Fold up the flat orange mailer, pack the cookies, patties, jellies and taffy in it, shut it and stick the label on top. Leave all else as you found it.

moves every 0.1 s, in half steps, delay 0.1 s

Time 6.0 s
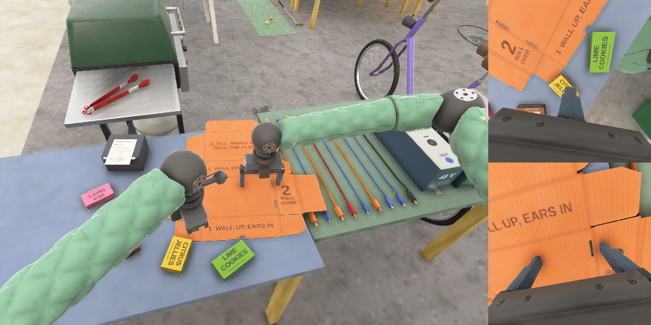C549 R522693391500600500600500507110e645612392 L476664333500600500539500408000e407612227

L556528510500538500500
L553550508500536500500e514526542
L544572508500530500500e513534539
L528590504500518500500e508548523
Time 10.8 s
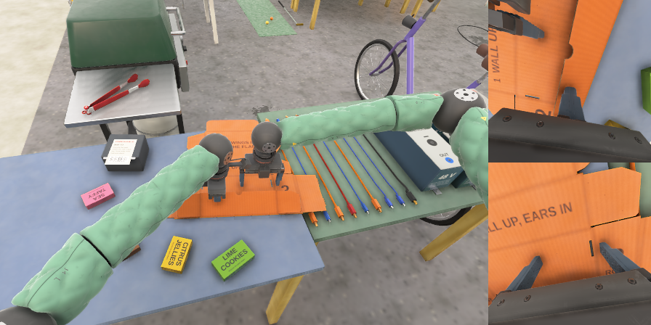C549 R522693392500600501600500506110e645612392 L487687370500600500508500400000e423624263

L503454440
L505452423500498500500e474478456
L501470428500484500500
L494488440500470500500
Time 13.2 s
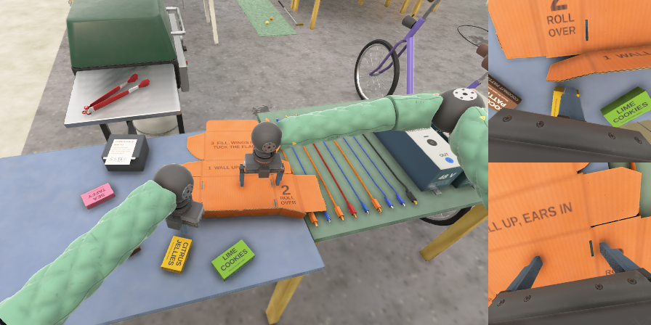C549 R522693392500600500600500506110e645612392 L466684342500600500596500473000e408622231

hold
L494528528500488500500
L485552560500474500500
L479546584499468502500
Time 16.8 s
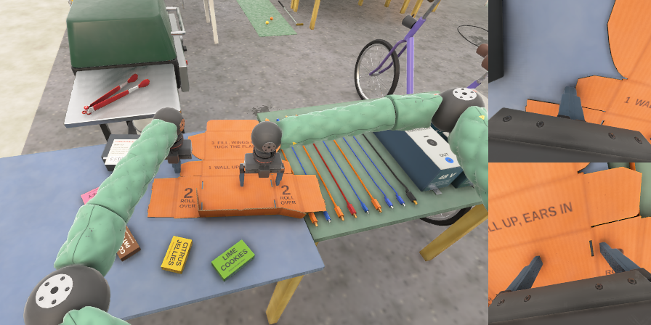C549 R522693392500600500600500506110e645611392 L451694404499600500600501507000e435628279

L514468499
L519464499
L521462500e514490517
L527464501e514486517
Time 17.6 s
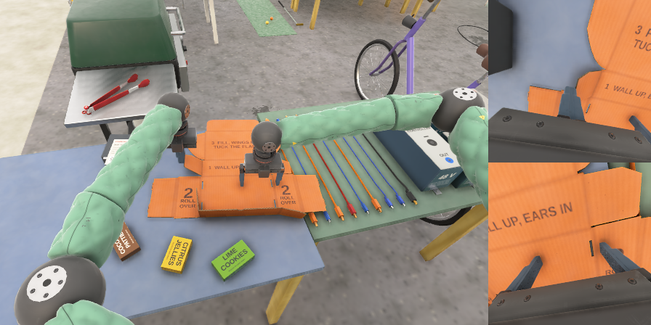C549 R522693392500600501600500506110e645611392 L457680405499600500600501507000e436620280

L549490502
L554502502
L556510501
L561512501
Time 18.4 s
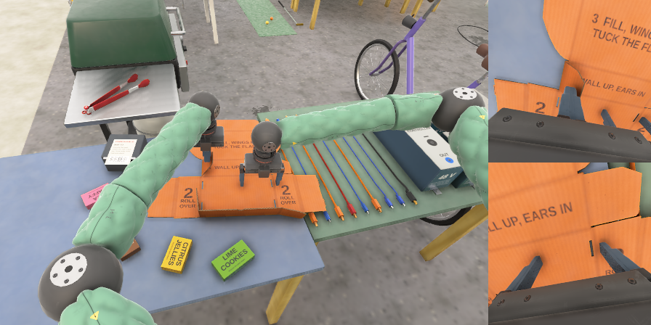C549 R522693392500600500600500506110e645611392 L478682406499600500600501506000e441622285

L525550500e519532515
L513534498e513522509
L502508496e510510510
L483466498e502490501
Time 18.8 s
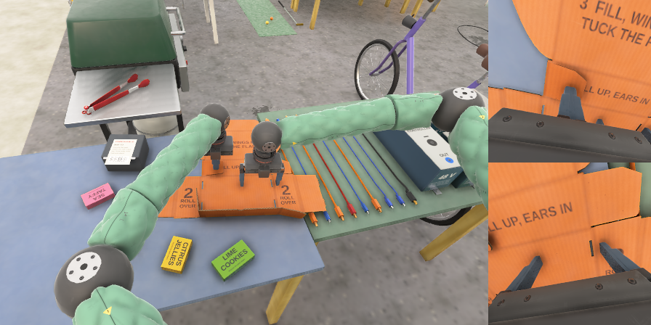C549 R522693392500600500600500506110e645611392 L484691407499600500600501506000e443627287

L463436496
L442432493
L431446492
L433444493
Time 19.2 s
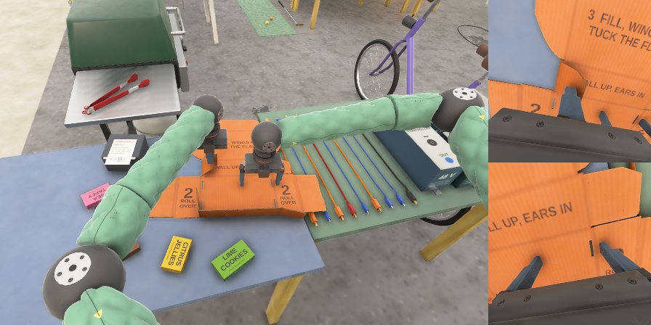C549 R522693392500600500600500506110e645611392 L478682406499600500600501506000e440622285

L448434495e495474497
L472448496e503480504
L486474497e509490509
L495496497
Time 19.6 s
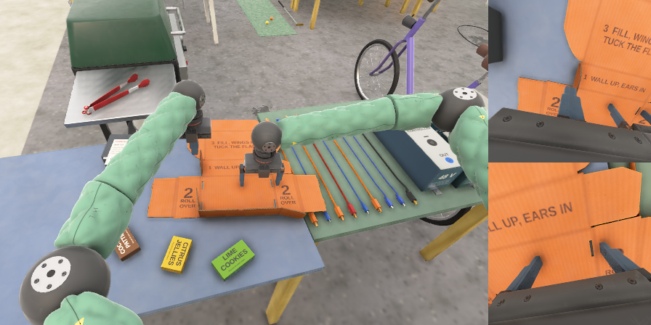C549 R522693392500600500600500506110e645611392 L467671405500600500600500506000e438617282

hold
hold
hold
hold
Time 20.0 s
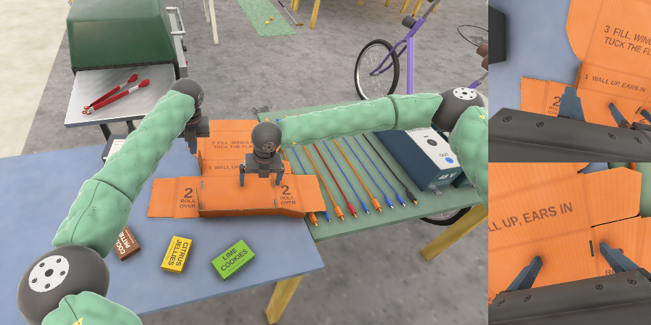C549 R522693392500600500600500506110e645611392 L466670405499600500600501506000e438616282

hold
L499498497
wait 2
R503490495500500500460 L512496479500500500540
R507456492500500500460 L526494462500500500540
R525424479499500502460 L531492451501500498540
R546408461500500500460 L534488450501500498540
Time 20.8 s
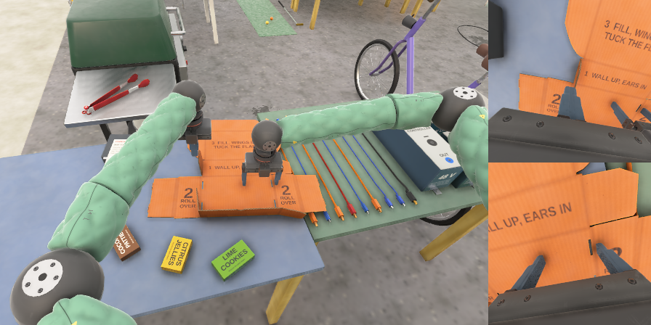C549 R522691391500600500600500506087e646610392 L469671402499600500600501506000e435616279

R557412449500500500460e548466492 L534492450500500500540
R557422442500500500460e546468491 L537498454500500500540
R552446430500500500460e539480492 L534520462498500499540
R547468414e529488493 L535546469498502499531e503528499
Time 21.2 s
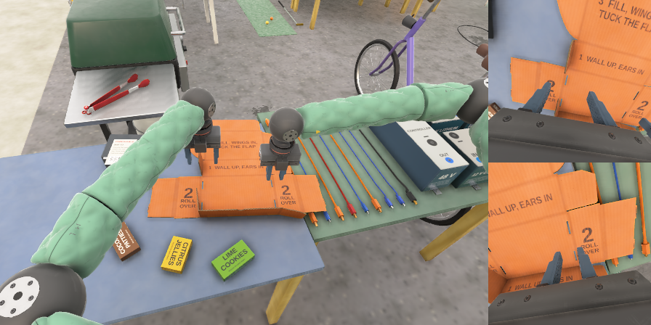C549 R533673382499600500600501506022e658602390 L476669392499600501600501506079e431616274

R540486401 L535574482e509544509
R537492395 L528586495e515552518
R534500391 L521584500e517550519
R533510397 L510568499
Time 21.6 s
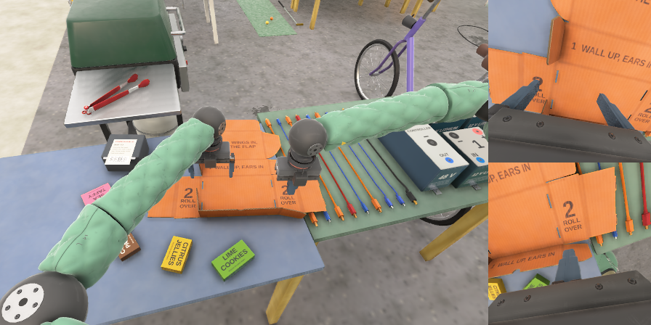C549 R541669364499600501600501506000e664599389 L483683389500600500600500506110e430623273

R526540423 L503542499
R517574452 L501528498
R508594481e486552508 L498520499
R502594496e485550507 L498520499
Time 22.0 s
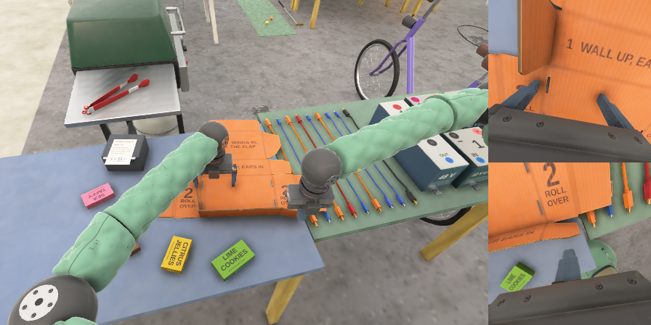C549 R547677348499600501600501506000e664603389 L484693389500600500600500506110e432628274

R498564504e490538506 L498522499
R496528503e489518503
hold
hold
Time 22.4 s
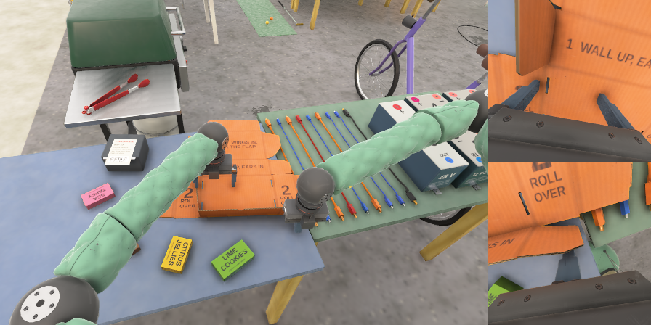C549 R547691348500600500600500506000e663609390 L484693389500600500600500505110e432629274

hold
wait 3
R499496497
R497494496
hold
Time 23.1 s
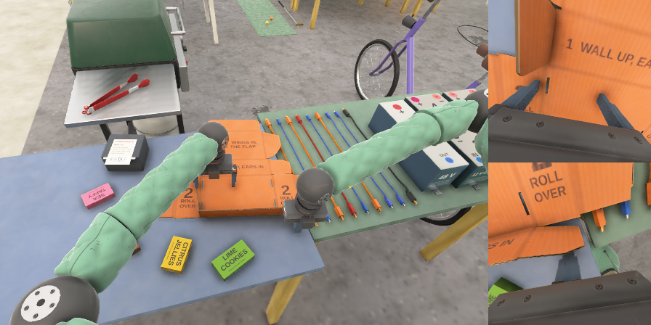C549 R547691348500600500600500506000e662609390 L484693389500600500600500505110e432628275

hold
hold
R498502529
R497504560
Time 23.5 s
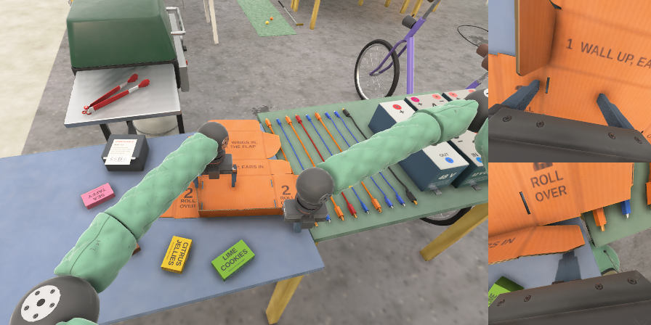C549 R547691348500600500600500506000e662609390 L484693389500600500600500505110e432628275

R504502584
R506498590
R485498590e500500500
R456498581e464500508
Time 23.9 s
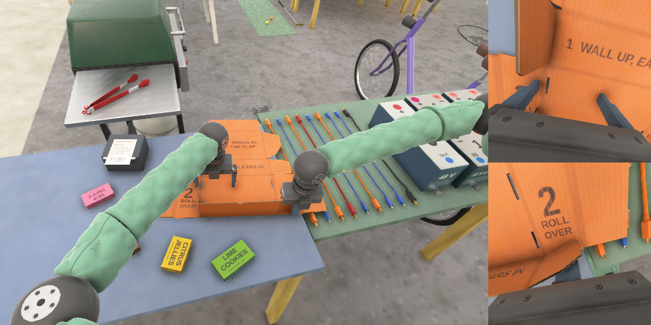C549 R547692365500600500600500506000e668610389 L484693389500600499600500506110e432628275

R429498555e433500514
R419498527
R420496497
R427496476500500500500
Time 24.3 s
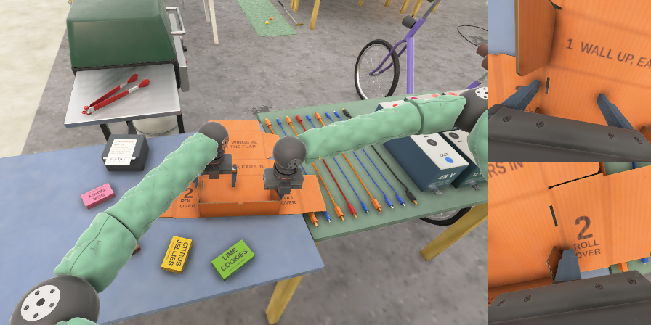C549 R533692375500600500600500506000e657610391 L484693389500600499600500506110e432628274

R445498459
R461498451e443504503
R478498465e465502501
R494496490e488498500
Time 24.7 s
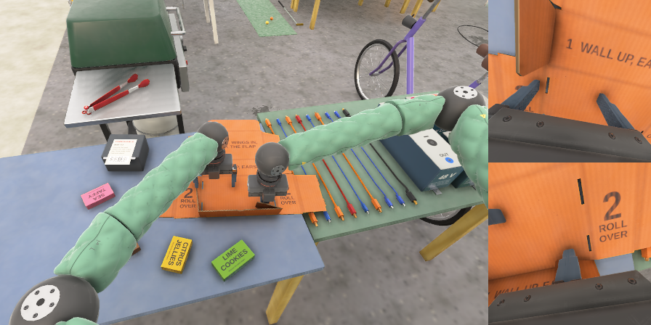C549 R523692368500600500600500506000e644610392 L484693389500600499600500506110e432628275

R521498525
R542498548
R562498545
R568496530
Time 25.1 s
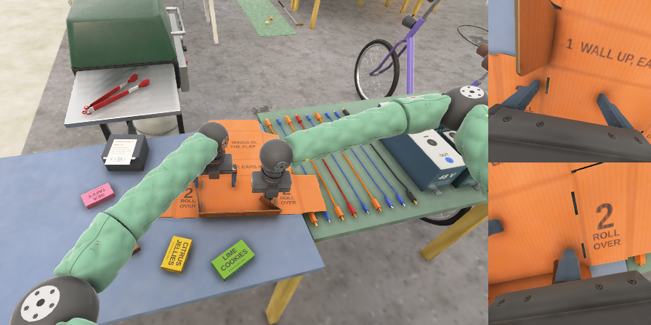C549 R528692374500600500600500506000e648609392 L484693389500600500600500506110e432629275

R571492532
R569486545e570500488
R560486565e561496488
R545490577e542496491
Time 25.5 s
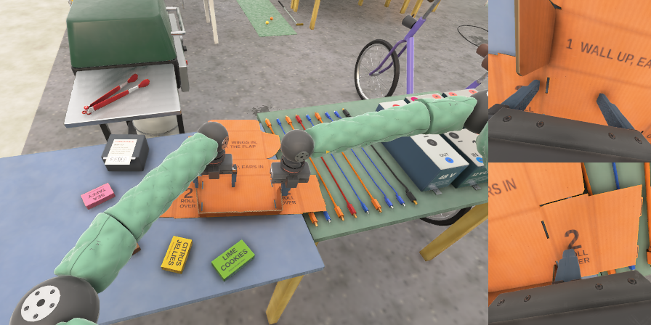C549 R542690382499600500600501506000e664610390 L484693389500600500600500506110e432629274

R535494585
R534494584
R533494586
R531496581
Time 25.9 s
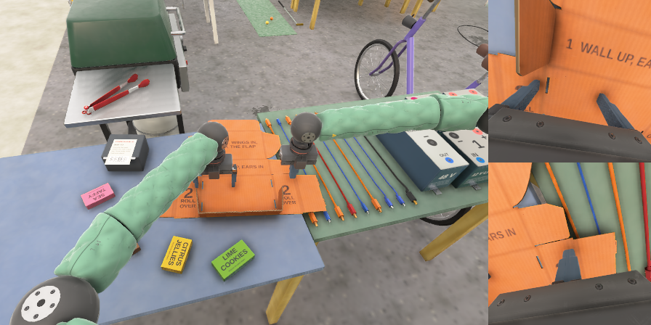C549 R550689399500600499600500506000e673609388 L484693389500600500600500506110e432629274

R524510561
R513526534
R501528514
R494518503
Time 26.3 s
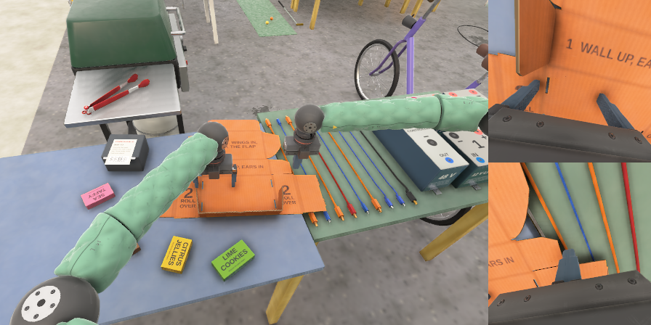C549 R555693411500600499600500506000e676612387 L484693389500600500600500506110e432629274

R486506497
R480500496e473500508
R484490496e478494506
R490482497
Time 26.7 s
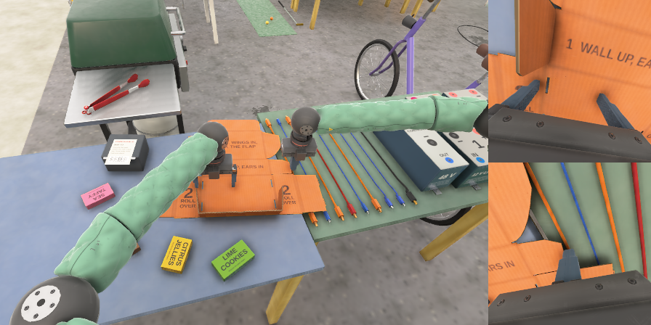C549 R552694411500600500600500506000e674612388 L484693389500600500600500506110e432629274

R490474497 L501522498
R490468497
R486462497
R484460496
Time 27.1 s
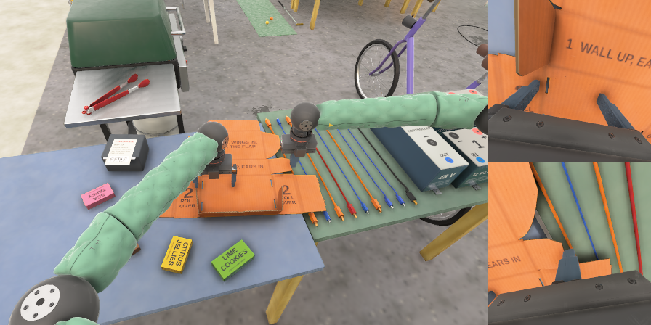C549 R552689411501600500600499506000e673610388 L484693389500600500600500506110e432628274

R478460495
R473460495
R469464494
R464466494
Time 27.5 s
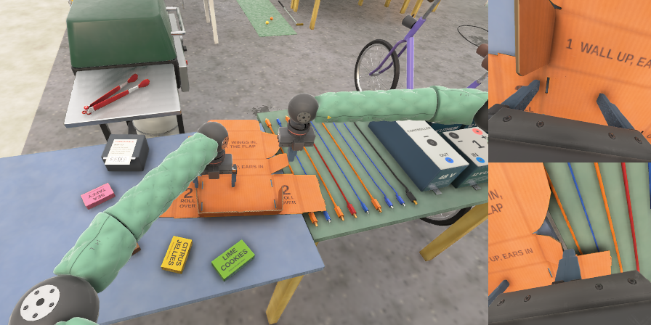C549 R548682411500600500600500506000e671607388 L484693389500600500600500506110e432628274

R460476494e459490507
R455486494
R450496495
R445504497
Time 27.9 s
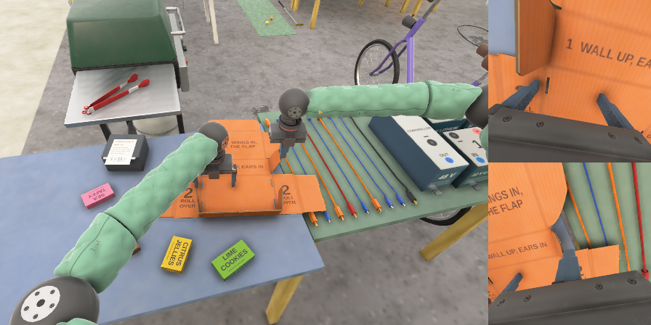C549 R539678410500600500600500506000e664605389 L484693389500600500600500506110e432629274

R439512494
R439516494
R442526493
R450538495
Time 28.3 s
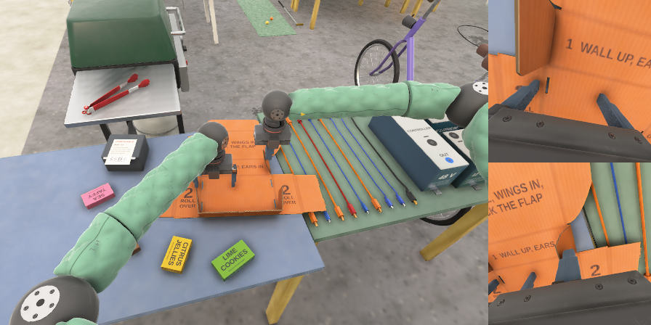C549 R527681410500600500600500506000e652606391 L484693389500600500600500506110e432629274

R462548495e447524505
R474550497e457524504
R486534497
R498508499
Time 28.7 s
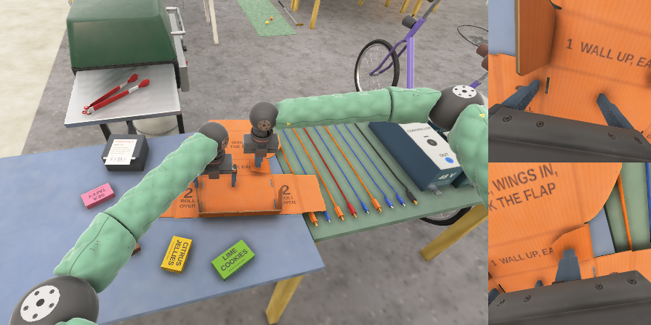C549 R520691409500600500600500506000e643609392 L484693389500600500600500506110e432629274

R517466498
R537436500
R558432502
R570448502
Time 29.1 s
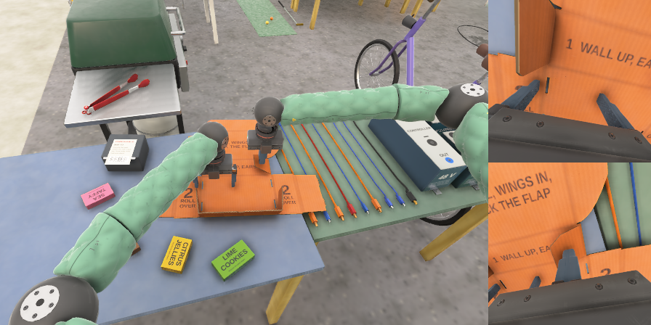C549 R525683409500600500600500506000e647608392 L484693389500600500600500506110e432629274

R584470505
R587482504e570496488
R563492502
R526494498
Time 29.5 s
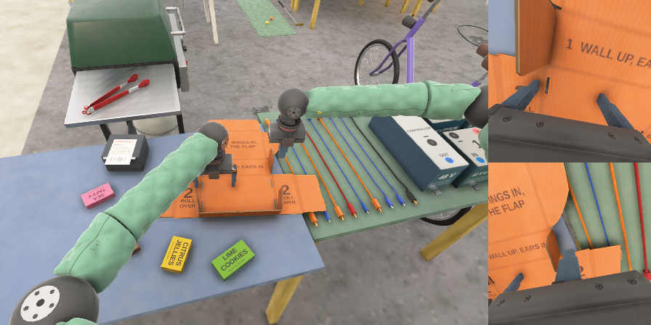C549 R542678410500600500600500506000e664605389 L484693389500600500600500506110e432629274

hold
hold
hold
R501498498
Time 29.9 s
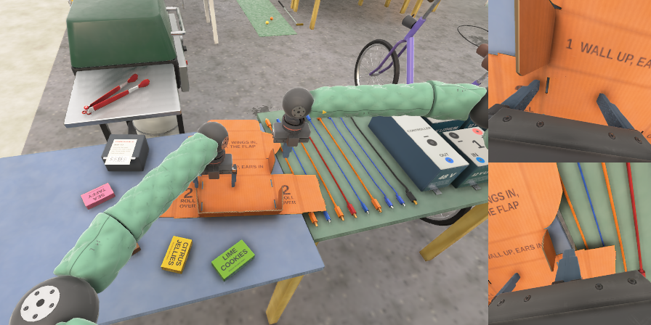C549 R543678410500600500600500506000e667605389 L484693389500600500600500506110e432629274

hold
hold
R496496500485500499535 L500500496500502500500
R493494501471500498500 L501484494500506500500
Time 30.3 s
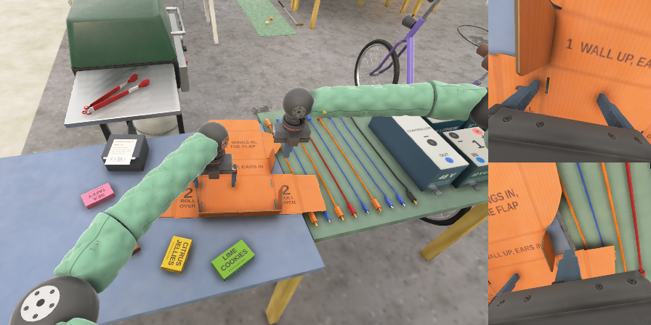C549 R543678410500600499600500506000e667605389 L484693389500600500600500506110e432629274

R490492501462500498500 L502478488502518501500
R492488498462500498500 L503476479502530501500
R493486496462500498500 L504484472500538500500e496494495
R492490498462500498500 L504488472500538500500
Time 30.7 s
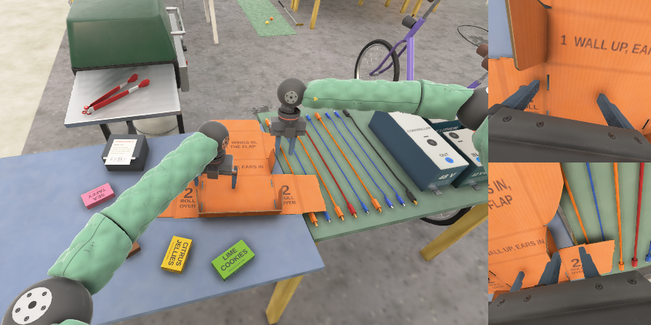C549 R541677411502596473600500506035e663608390 L484691387500600500600500490110e430627273

R493492501462500498500 L504492477500538500500
R492490502462498498500e448524508 L502496480500538500500
R490490501462498498500 L502498483500536500500
R492488502464500499500 L501498485500536500500
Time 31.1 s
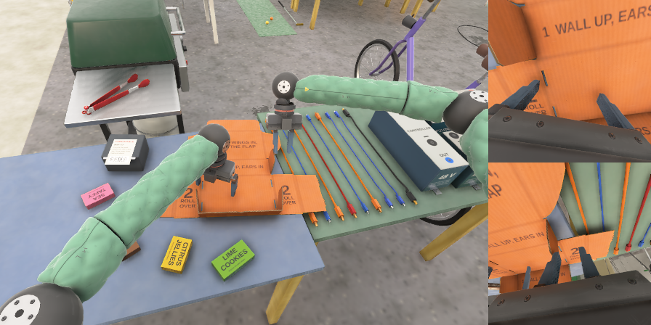C549 R540675412503585448600500506035e656612391 L485690383500600500593501463110e428626270

R492488502462500498500 L502498488500538500500
R492488502462500498500 L503500490500538500500e504506505
R487488502462500498500 L501502494500538500500e504504505
R486488501462500498500 L499502493500538500500
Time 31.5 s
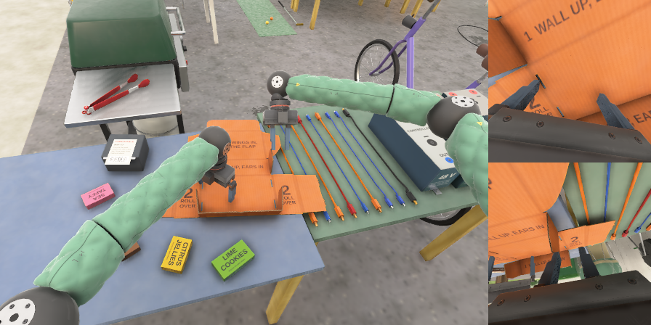C549 R538673413504568427600500506035e648617392 L486690381500600500580501440110e427626268

R475492500467500498500 L499502493500536500500
R462500498472500496500 L501500494500536500500
R470520493485500499500 L500500496500538500500
R489542487 L500502496500538500500
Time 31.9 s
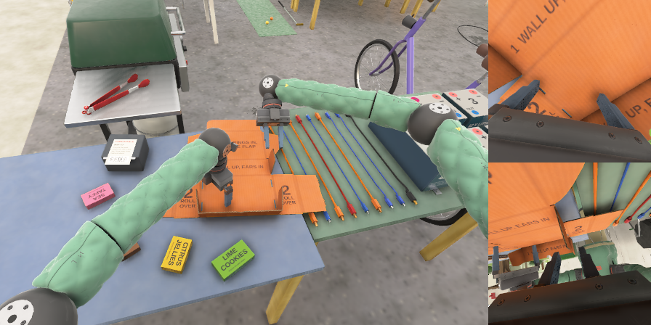C549 R532673414505551414600500506035e637624393 L486691380500600500562500421110e426626268

R501552485500500500500e474532497 L503500495500538500500e508506511
R501550485 L503500495500536500500
R499532490 L500500496500536500500
R500512496 L498504495500534500500
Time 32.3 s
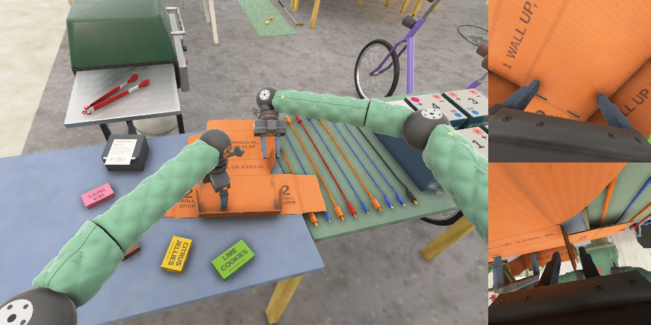C549 R532683411505550414600500506035e635629392 L486691379500600500538500408110e426625268

R499500497 L500500496501522498500
L500498496501510498500
L499496497500502500500
hold
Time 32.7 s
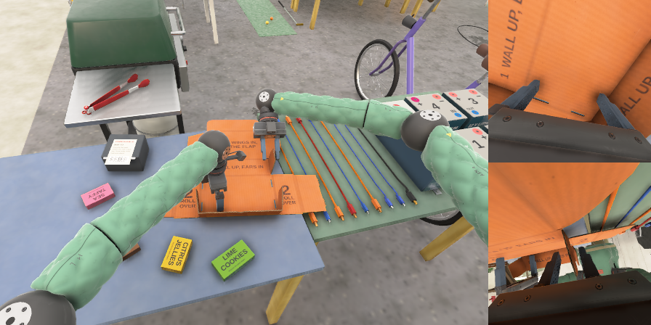C549 R532684411505550414600500506035e635630392 L486692379500600500525500403110e426626267

R501498498500500500465 L501498498500500500500
L502502496500510500500
L500508496500520500500
L500514496500518500500
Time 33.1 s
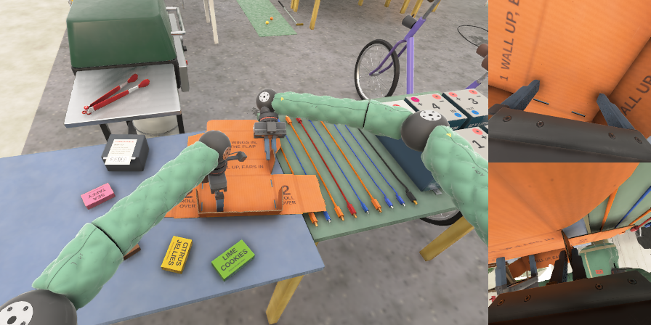C549 R532684411505550414600500506003e635630392 L486692379500600500521500402110e426626267

L499516497e509512512
R499494497 L499514497
R499494497502500501500 L499514497
R499492493515500501500
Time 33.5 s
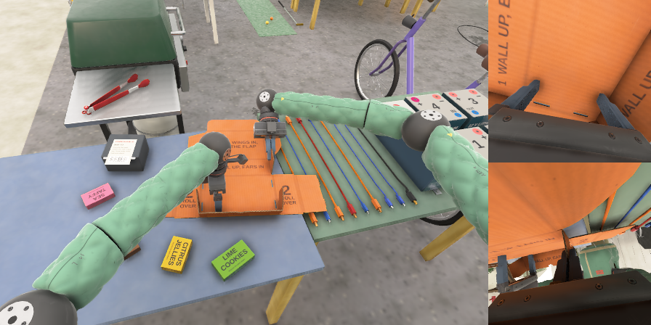C549 R532684411505551414600500506002e635630392 L486693379500600500515500401110e426626268

R499488486529500502500
R501486482538500502500
R500486479540500501500
R500488479540500501500
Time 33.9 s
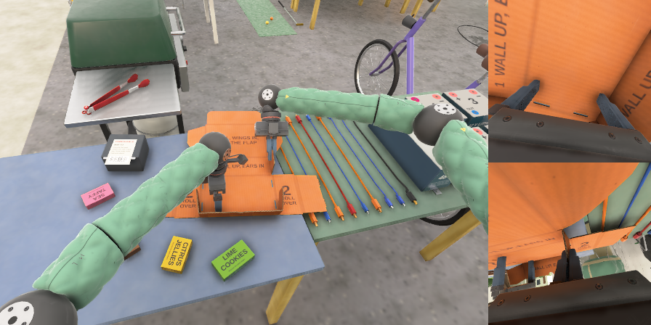C549 R532683409504568426600500506002e641624393 L486693379500600500515500401110e426626268

R500488479540498501500e521464500
R500490479538498502500e517464498
R500492479538498502500 Le507516508
R500494479538498502500
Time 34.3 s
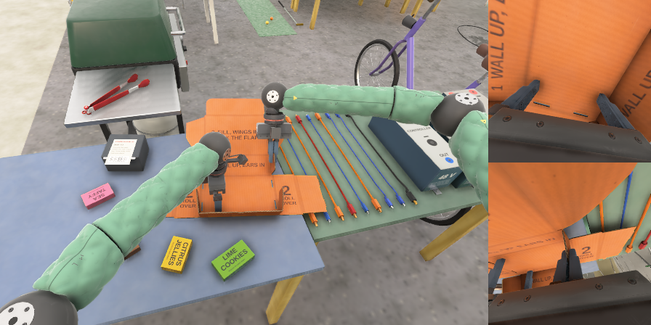C549 R532681406503586449600500506002e648615392 L486693379500600500515500401110e426626268

R499494477539498503500
R499496477539498503500
R501498478538500502500
R499500477538500500500
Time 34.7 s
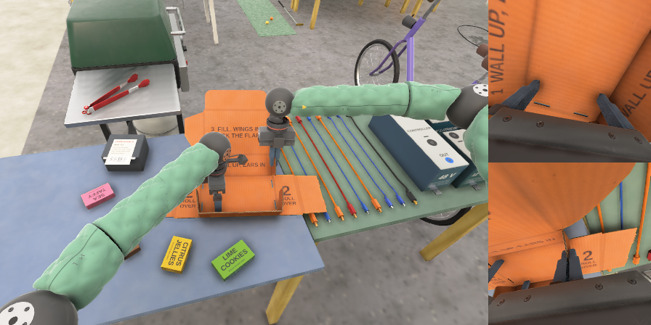C549 R533681402501597475600500506002e654607391 L486693379500600500514500401110e426626268

R499502477538498501500 L499506497
R501504478538498502500 L499468497
R501506478538498502500 L499422497
R503508479538500502500 L501386498e499450506
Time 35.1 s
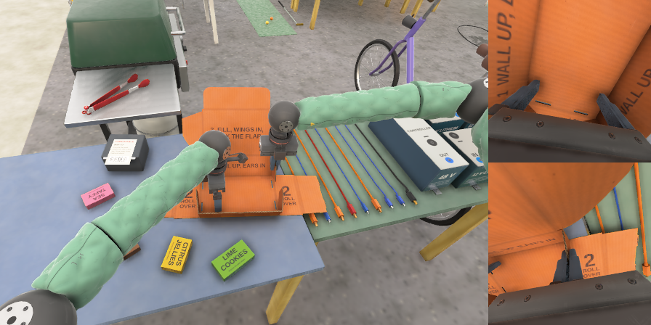C549 R533681398499600504600500506002e657602390 L486690379500600500515500401110e426626268

R503510479540500501500 L498380492e501446503
R502512480540500501500 L484402471504500500500e484458475
R501514482538500501500 L466426445509500500500
R501520482536500501500 L450462425512500500500
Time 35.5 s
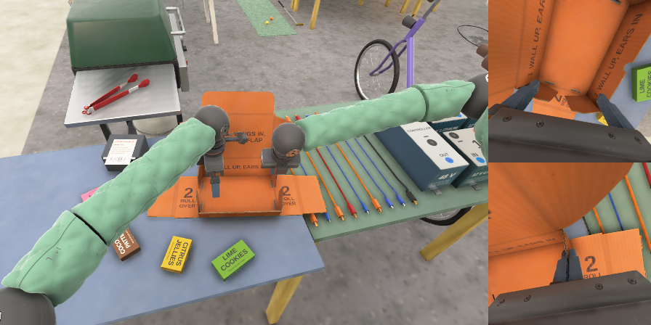C549 R533682395498595533600500506002e656598390 L484668375500600502515502401110e424614265

R500522484530500500500 L447482421512500500500
R501520489518500501500 L464498444
R501516494504500500500 L485500473502500501500
R503514499 L500500496
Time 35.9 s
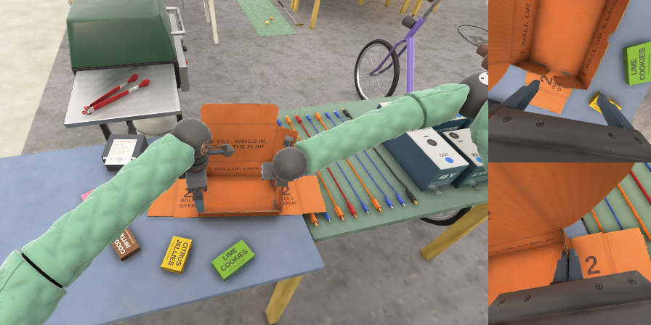C549 R533684393497586551600500506002e652598390 L475665363500600509515509401110e415614248

L503498499500500500500
L501498498
hold
L499504497
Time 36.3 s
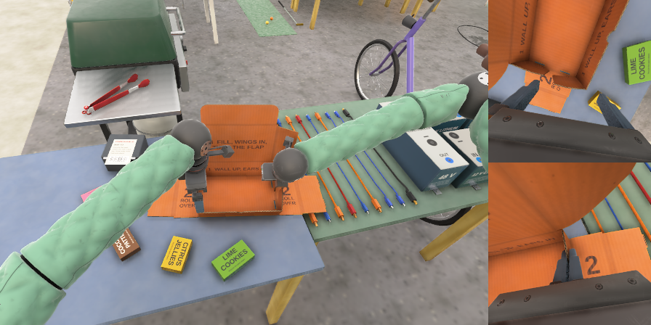C549 R533684393497586552600500506002e652598390 L475665362500600509515509401110e414614247

L499534497e502520505
L499562502500502500500e502532508
L499556515e508530518
L497532530
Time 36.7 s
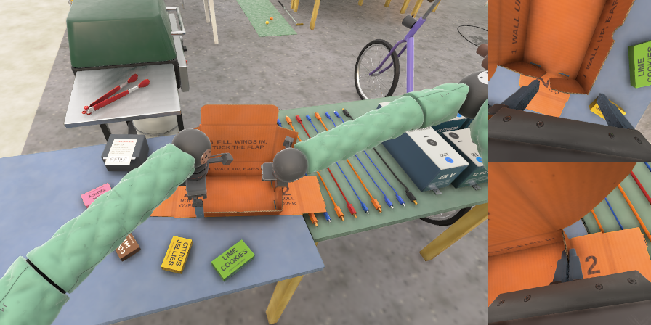C549 R533684393497586551600500506002e652598390 L475674363500600508514508401110e414617247

L499512540
L499504540
L499502531
L500502516
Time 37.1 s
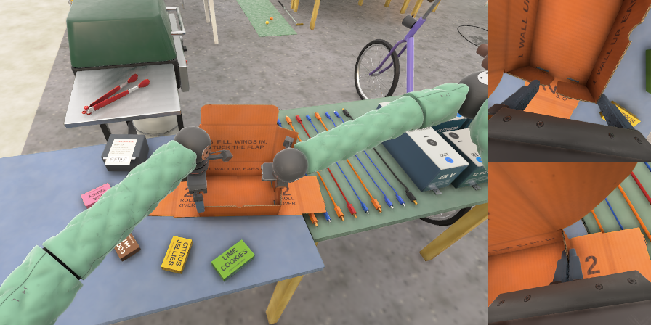C549 R533684392497586551600500506002e652598390 L474677371500600508514508401110e417619253

L500506504
L500510500
L498514499
L498518499
